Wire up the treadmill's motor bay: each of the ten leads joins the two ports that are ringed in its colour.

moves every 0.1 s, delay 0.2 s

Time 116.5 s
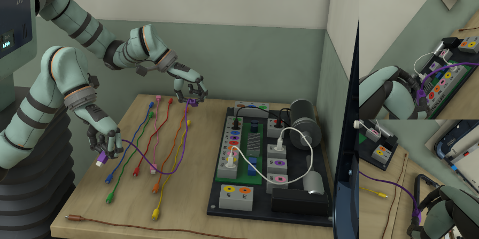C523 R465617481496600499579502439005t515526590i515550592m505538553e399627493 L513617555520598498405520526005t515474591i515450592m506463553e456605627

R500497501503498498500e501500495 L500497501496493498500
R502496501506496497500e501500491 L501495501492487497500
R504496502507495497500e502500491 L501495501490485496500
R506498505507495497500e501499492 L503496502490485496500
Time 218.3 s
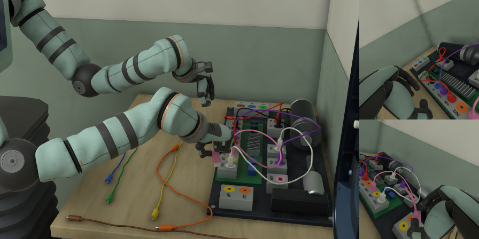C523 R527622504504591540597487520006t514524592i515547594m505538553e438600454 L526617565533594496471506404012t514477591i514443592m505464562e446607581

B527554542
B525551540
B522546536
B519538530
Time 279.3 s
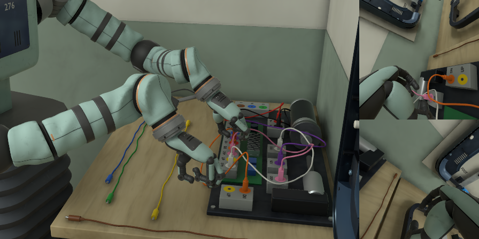C523 R511622461505600497587495451016t514520590i514559592m505537562e421594445 L534621518530594513429513570016t514480591i514441592m505463562e478597597

R486508518494495503500 L486499550504492501500e489501537
R486509518494495504500 L487500550503492501500e488498538
R486509518494495504500 L487500551503492501500
R485510518494496503500 L487500551503492501500
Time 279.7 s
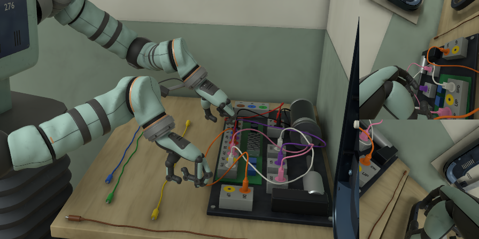C523 R505626468500599488591495459016t514520590i514559592m505537562e419597447 L528621540527594520421510561016t514480591i514441592m505463562e473598614

R485511518494496503500 L487501550503492501500
R486510517493495503500 L487502550504492501500
R486511517493495503500e499505506 L486506549504492501500
R486510516494495503500e499504506 L486510549503491501500
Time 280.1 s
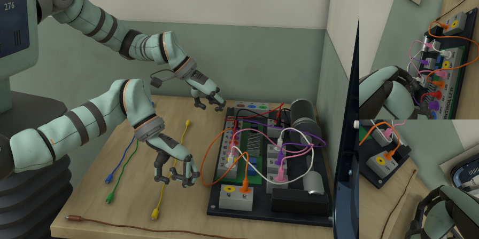C523 R499631476497597478594495466016t514520590i514559592m505537562e418601451 L523622562524593527415507552016t514480591i514441592m505463562e464596630

R487509515494496503500e499505507 L487513548503491500500
R488508514494496503500 L488516547504491500500
R489508513494495503500 L488520545504491501500
R490507511494495503500 L488521544503491501500
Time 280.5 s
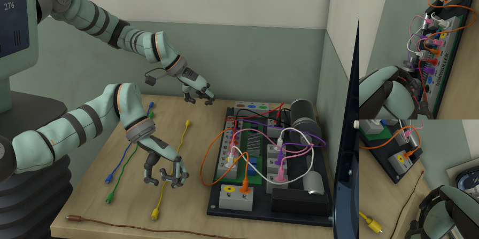C523 R494636483495595468596496472016t514520590i514559592m505537562e417603454 L517629584520592534409505540016t514480591i514441592m505463562e453592644

R492508509494495503500 L489523543504490501500
R493510508494495503500 L489524541505488500500
R495514505494496503500 L491523534505485500500
R497516502494496503500 L493519525505485501500
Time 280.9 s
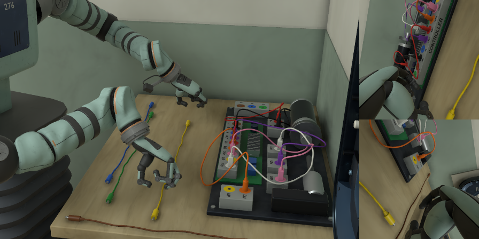C523 R490640487493591459598498480016t514520590i514559592m505537562e417605457 L512639603513590541403502526016t514480591i514441592m505463562e442589652

R498511501 L495511513504490501500
Le501502498
hold
hold
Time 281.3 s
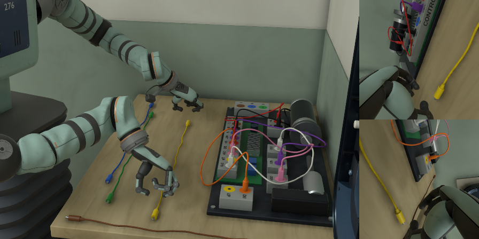C523 R490645488493588453599500484016t514520590i514559592m505537562e418605458 L510645610505588547401500511016t514480591i514441592m505463562e439593651

L499498500
hold
hold
L500498499
hold
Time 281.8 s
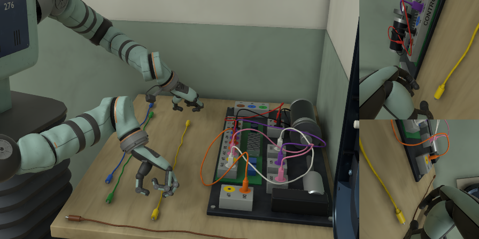C523 R490645488493588454599500484016t514520590i514559592m505537562e418605458 L510645610505588547401500511016t514480591i514441592m505463562e440593651

hold
hold
R498506499492500501500 L498505497507501499500
R498513499485500503500 L498512495515502497500
R499516499482500503500 L498515494518503497500
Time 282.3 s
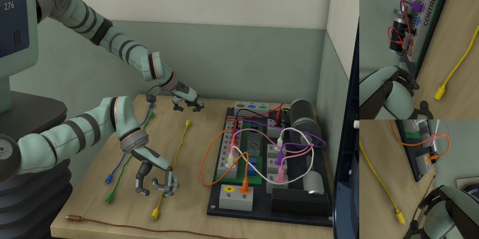C523 R490645487492588452599500484016t514520590i514559592m505537562e418605459 L510645610505588548401500511016t514480591i514441592m505463562e440594649

R499516498483500502500 L498515494517503497500
R499513499490500501500e506498513 L498514496511502498500
R498510499e504498506 L498511498
R498508499500500500500e502499503 L499507499
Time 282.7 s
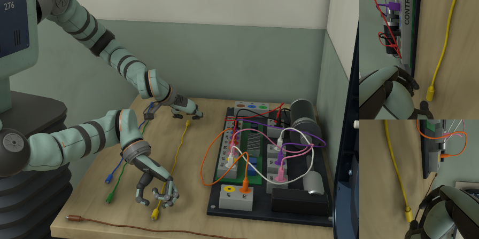C523 R490652486489573432599500484016t514520590i514559592m505537562e421605467 L510652609511573568401500515016t514480591i514441592m505463562e442602642

R498505500 L499504499
R499502500 L499502500
hold
hold
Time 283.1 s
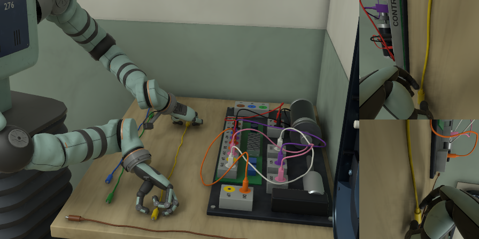C523 R489656486489572431599500484016t514520590i514559592m505537562e421605468 L510656608511572569401500516016t514480591i514441592m505463562e442603641

R499498500t501503500i501497500 L499497500t501497500i500503500
R499497500t501505500i501495500 Lt501495500i501505500
L499497499i501505500
Ri500495500 Li501505500
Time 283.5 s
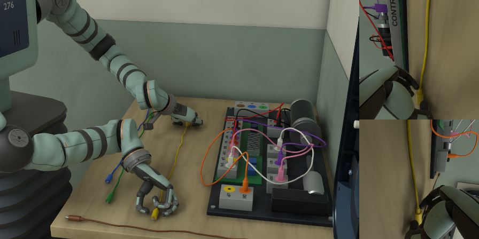C523 R490656486489572432599500484014t514521590i514558592m505537562e421605468 L510655609511572569401500516014t514479591i514442592m505463562e442603642

Ri500495500 Lt500498500i500505500
Rt500501500i500495500 Li500505500
Rt500502500i501495500 Lt500498500i500505500
Rt500503500i501495500 Lt500497500i501505500
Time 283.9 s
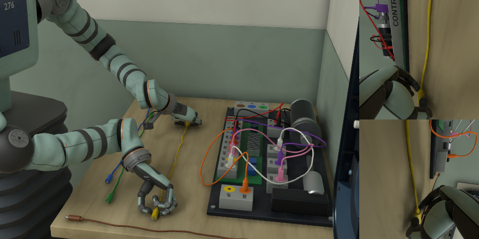C523 R490655486489572432599500484007t515525590i515552592m505537562e421605468 L510655608511572569401500516007t514475591i515448592m505463562e442603641

Rt500503500i501495500 Lt500497500i501505500
Rt500499500i500499499 Lt500499498i500503498
Rt501506497i501493496m500500499 Lt501491495i502509494m500500498
Rt502513493i503487491m500500497 Lt502485491i503514489m500500497
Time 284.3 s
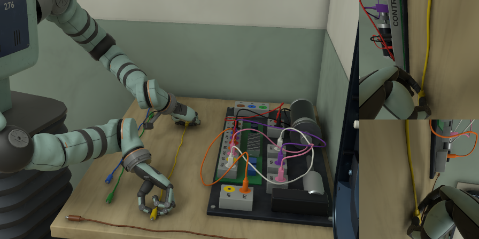C523 R490655486489572432599500484003t515526591i516548593m505537562e421605468 L510655608511572569401500516003t514473591i516452593m505463562e442603641

Rt502518490i503484489 L498499500t502482490i503516488
R499499499m500500497 Lt503481490i503518488m500500497
Rt502519489i504483488m500500497 Lm500500497
Rt502517490i503484489
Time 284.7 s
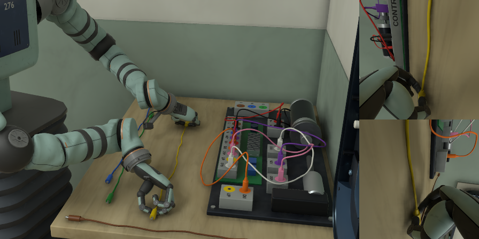C523 R490655486489572432599500484003t515527590i516547592m505537559e421605468 L510655609511572569401500516002t514473590i516453592m505463560e442603641

R499499499t502519489i503482487m500500497 Li504518487m500500497
hold
R499491498i504482487m500500498 L498489497499500500500
R498477498501501499500m500500498 L498471491496499500500m500500498e501497503
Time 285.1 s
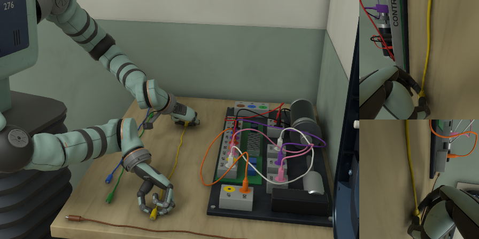C523 R490655486489572432599500484002t515527590i516547592m505537556e421605468 L510655608511572569401500516002t514473591i515453592m505463556e442603641

R497470497504502497500t502515492i503485490m500500498 L497460482492499501500e503498501
R497471495508503496500t502515491m500501498 L496459474487499501500
R497473495510504495500t502517490i504483489 L496461467484499501500t503481488m500499499
R497475494510504494500t502519488i504482487 L496464462483499501500
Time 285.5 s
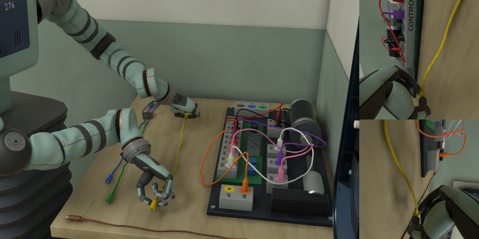C523 R489646485490576435598498482002t515527591i515547592m505537554e419606463 L509643603510578561401501515002t515473591i515453592m505463554e442603641

R497477493509504493500e494501488 L495467460483499501500e508519473
R497477493509504494500e495500488 L495469459483498501500e510519468
R496478493510504494500 L496472460483499502500
R496479493510504494500 L496475462483500502500
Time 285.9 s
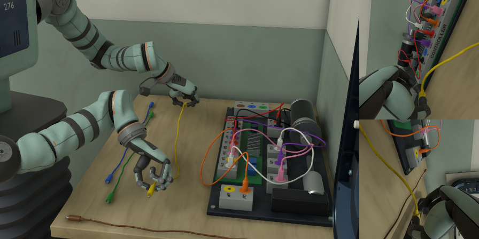C523 R488636483494585448597492475003t515527591i516547592m505538553e416607458 L508629585508592539401503513003t515473591i515453592m505462553e445611630

R496480492510504494500 L497481469484501503500
R495481493510504494500t502517490i503483488 L500487478484504505500
R495481494510504494500t502513493i503487492m500500499 L505492483484507506500
R496482494509504494500t501510495i502490494 L509494484485508506500
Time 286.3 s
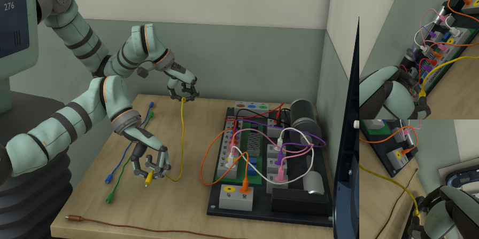C523 R487628481499593463594489468003t515527591i516547592m505538553e412608455 L507620570503599515401501513003t515473591i515453592m505462553e448615619

R498484497510504495500t501509495i502491494e497500496 L511495482485508506500
R501485502511503497500 L514495479484508506500
R505489511511502498500 L516494478484507506500
R509495522511502498500e512495508 L518492477484507506500
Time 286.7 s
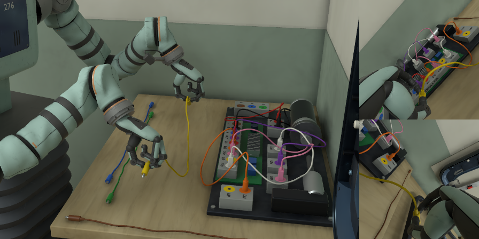C523 R487621480505597478591487461003t515527590i517547592m505538552e411609454 L511618561494599491403496525003t515473591i515453592m505462553e452614618

R512501529510502498500e517487503 L519491477484508506500
R513505531508501498500i499490494m500500501e518485502 L520491478485508505500
R512507530508501498500t502511495i499489493e515490508 L519492478485507505500
R511508530508501499500t502513493i500487491e512496514 L519495478484507506500
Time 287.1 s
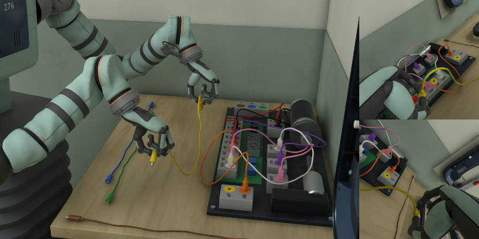C523 R492620490506600493590491457002t514527590i518547592m505538552e417605456 L520615550482594470407494537003t515473591i515453592m505462553e459612611

R511509530507501499500t503515492i501485490e510497517 L518502479484507506500
R511510530507501498500t503517491i502484489e509497517 L517510481485507506500
R512509529508501498500t503519489i504482487e508496516 L516520484485507506500
R512508529510501498500e508496516 L514530486485508505500
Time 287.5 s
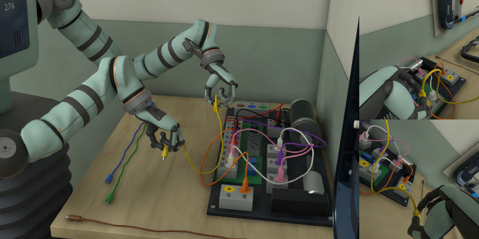C523 R497625504508600504589495454003t515527590i515547592m505538553e422603464 L528615541469582451413496549003t515473591i515453592m505462553e464611602

R510510525510502498500e505498512 L511538488488506504500
R506516517510502498500 L508544490493503503500
R503515510508501498500 L504536493497501501500
L499517497
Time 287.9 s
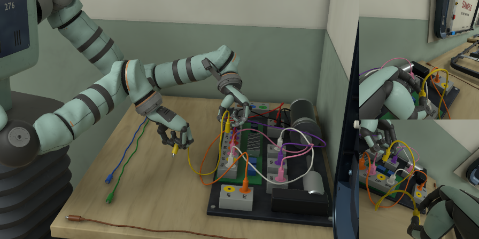C523 R503630516510598517587499451003t515527591i515547592m505538553e424603469 L534629535457568440418500558003t515473591i515453592m505462553e465611593

R498500500502500499500t502518489i504484488 L498503499t502479488i504519486
Rt501513493i503488492m500500499
Rt501509495i502491495
hold
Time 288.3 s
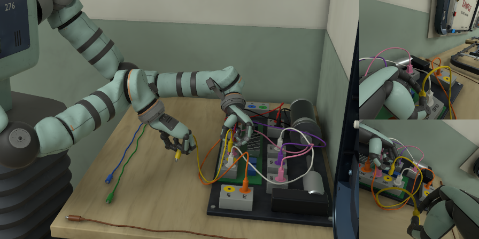C523 R503634518512597523587501451003t516527591i515547592m505538553e423604469 L535636533457566439419500558003t515473591i516453593m505462553e465612592

Lt503479487i504520485
hold
hold
L498498500
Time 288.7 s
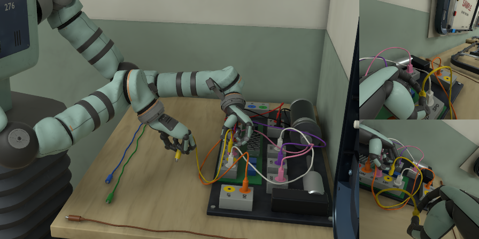C523 R504634518512597523587501451003t515527590i517547592m505538552e423604469 L535636533457567439419500558002t514472591i516453593m505462553e465612592

hold
L499499500
L500502501501500498500
L502504501503500496500
L501505500
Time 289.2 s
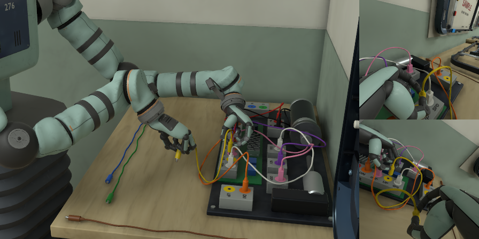C523 R503634518512597523587501451003t515527590i517547592m505538552e423604469 L535637534457567439419500558002t514472591i516453593m505462553e465612592

L499504500
L499503500500500499500
L499502500
L498501500
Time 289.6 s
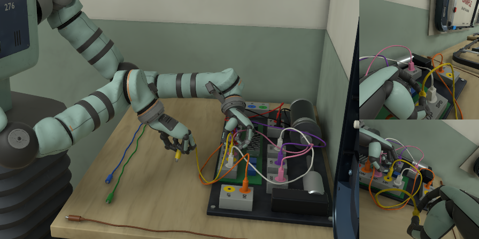C523 R503634518512597523587501451003t515527590i517547592m505538552e423604469 L536639534459570441419501558002t514472591i516453593m505462553e465612591

L498501500
hold
hold
hold
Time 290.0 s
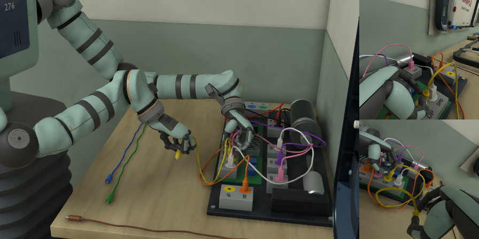C523 R503634518512597523587501451003t515527590i517547592m505538552e423604469 L536640534460570441419502558001t514471591i516454593m505462553e465612591

hold
L499499500499500501500
L500501501496500504500t505473480i507525477
L500502502493500506500t505471476i507527473
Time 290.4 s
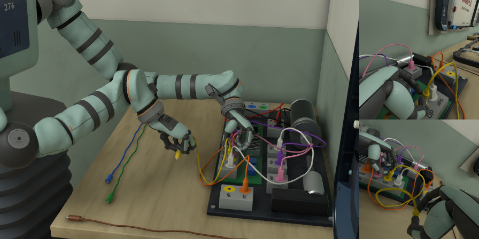C523 R503634518512597523587501451003t515527590i517547592m505538552e423604469 L536640534459569441419502558001t514471591i516454593m505462553e465612591

L500503503491501508500
L501504503491501508500t506471475i508528471
L500505502495500505500
L498505501t505471475
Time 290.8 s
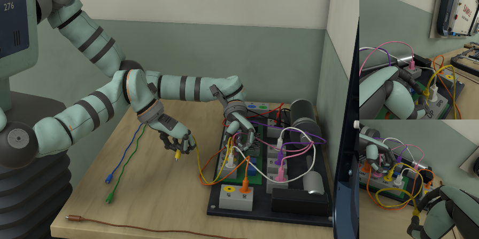C523 R503634518512597523587501451003t515527590i517547592m505538552e423604469 L537641535452557433419501558000t515470591i515453593m505462553e469609590

L497504500t504474478i506523476
L498504500
L498503500497500501500
Lt505474477i507524475
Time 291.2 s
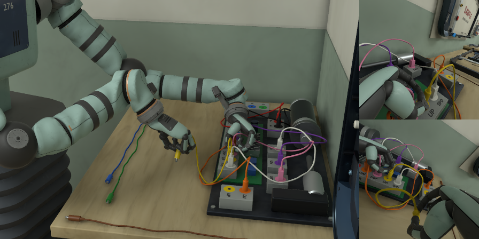C523 R503634518512597523587501451003t515527590i517547592m505538552e423603469 L537642535452558434419499558000t516466590i516459591m505462553e469608590

hold
L500499500500500500500
Li507524474
Lt505474476
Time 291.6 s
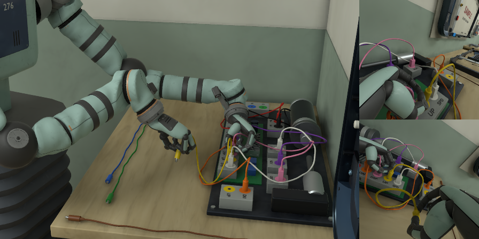C523 R503634518512597523587501451003t515527590i517547592m505538552e423603469 L537642535452559435419498558000t516465590i516459591m505462553e469608590

hold
hold
hold
hold
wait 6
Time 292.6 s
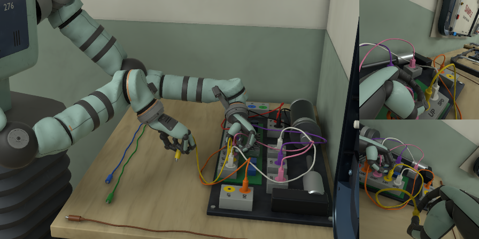C523 R503634518512597523587501451003t515527590i517547592m505538552e423604469 L537642535452558434419499558000t516465590i516459591m505462553e469608590

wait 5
Rt502509497i500491494m500500501
hold
hold
hold
hold
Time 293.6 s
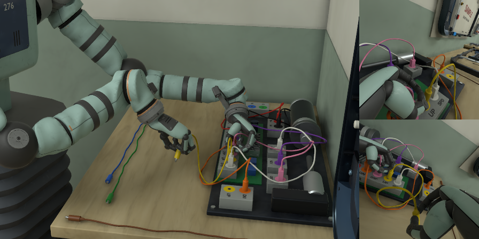C523 R503634518512597523587501451003t517527591i515547592m505538553e423604469 L537642535452558434419499558000t516465590i516459591m505462553e469608590

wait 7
Rt500510495
hold
hold
hold
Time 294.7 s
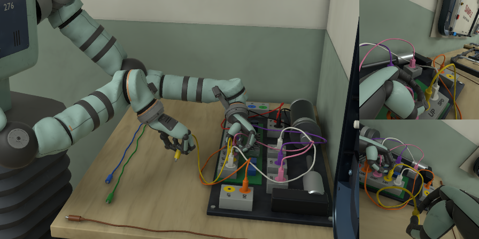C523 R503634518512597523587501451003t517527591i515547592m505538553e423604469 L537642535452558434419499558000t516465590i516459591m505462553e469608590

hold
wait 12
Rt499510495
hold
hold
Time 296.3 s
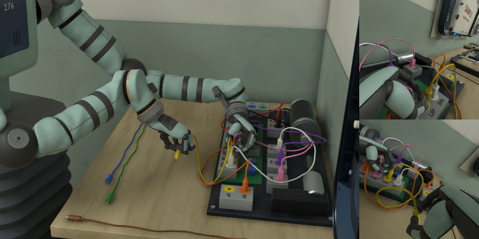C523 R503634518512597523587501451003t516527591i515547592m505538553e423604469 L537642535452558434419499558000t516465590i516459591m505462553e469608590

hold
hold
hold
hold
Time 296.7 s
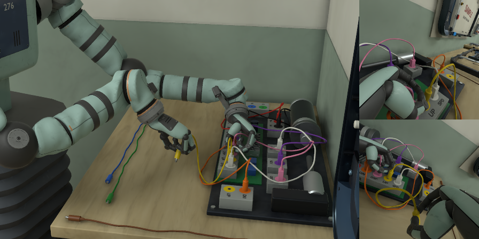C523 R503634518512597523587501451003t516527591i515547592m505538553e423604469 L537642535452558434419499558000t516465590i516459591m505462553e469608590

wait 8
Lt503478483i505520481m500500501
L499499500t501492494i502506493m500500502
Lt499507501i499491500m500502506
Lt499510502i499488501m500501507
Lt498511502i498489502
Lt498509500i499494501m500500504
Lt499506499
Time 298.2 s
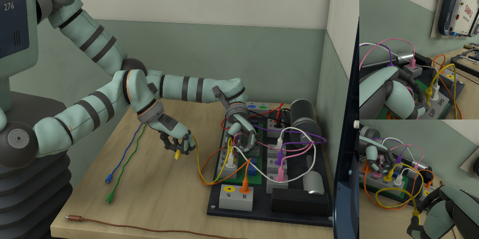C523 R503634518512597523587501451003t516527591i515547592m505538553e423604469 L537642535452558434419499558002t515472591i515450591m506464559e469608590

hold
hold
L498498500499500500500t499500500
L497497499504500497500t500499500
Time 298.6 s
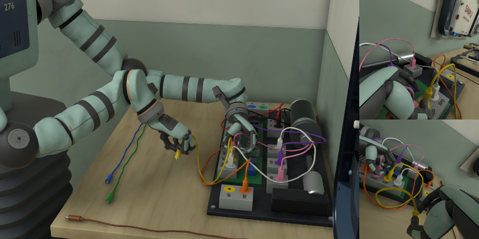C523 R503634518512597523587501451003t516527591i515547592m505538553e423604469 L537642535452558434419499558011t514479590i515447592m506464562e469608590

L497496499509500492500t500498500
L496494498512500490500t500498500
L496493497514500489500t500498500
L496493497514500489500t500498500
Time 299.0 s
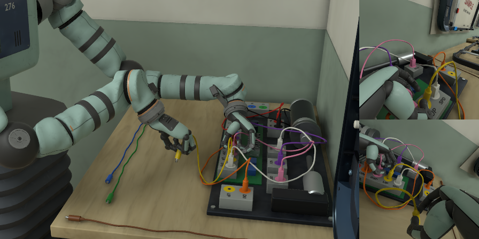C523 R504634518512597523587501451003t516527591i515547592m505538553e423604469 L537641535458570442419499558009t514477590i515447592m506464562e466611592

L496493497514501489500
L496494497514501489500
L497494498514500489500
Rt499510494i502492495 L497494498514500489500
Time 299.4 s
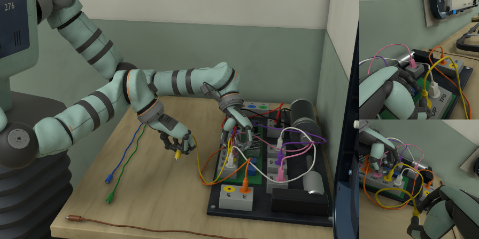C523 R503634518512597523587501451003t516527591i515547592m505538553e423604469 L536640534471587460419500559007t514475590i515447592m506464562e464613594

L496495497513500490500
L497496498509500493500
L498498499
hold
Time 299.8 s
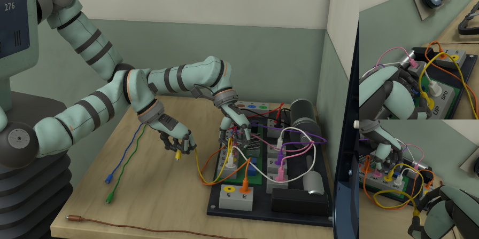C523 R503634518512597523587501451002t513528590i517547592m505538553e423604469 L536639534484596477419501558007t514475590i515447592m506464562e463613594

hold
hold
Rt502508496
Li500502500
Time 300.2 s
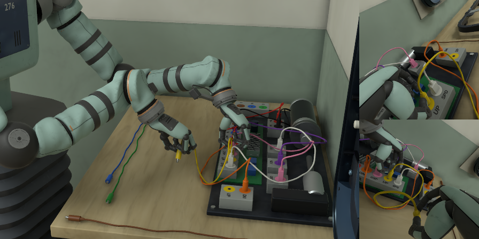C523 R504634518512597523587501451002t513528590i518547592m505538553e423604469 L536639534484596477419501558007t514475590i515447592m506464562e463613594

L498497497501500500500t500496500i500505500
L498496495502500499500
L498497496i500504500
Lt500498500
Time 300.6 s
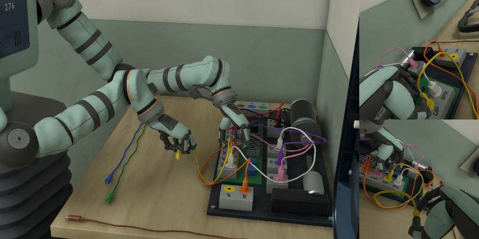C523 R503634518512597523587501451002t513528590i518547592m505538553e423604469 L536638533485596478419500558003t514473590i515450592m506464562e463613593

Lt500498500i500501500
Lt501498498i501504498
Lt500501500i500500499
Lt500499500i500499500
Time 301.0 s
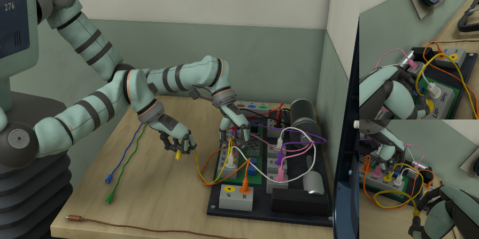C523 R503634518512597523587501451002t513528590i518547592m505538553e423604469 L536638533485597479419500558000t515470590i515453591m506464562e463613593

Rt503508496
Lt500499500i500501500
Li500500501
hold
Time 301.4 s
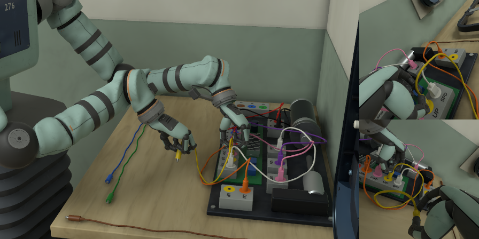C523 R503634518512597523587501451002t514527590i518547592m505538553e423604469 L536638533485597479419500558000t515470590i516452591m506464562e463613593

hold
hold
hold
L498500502
L498501504
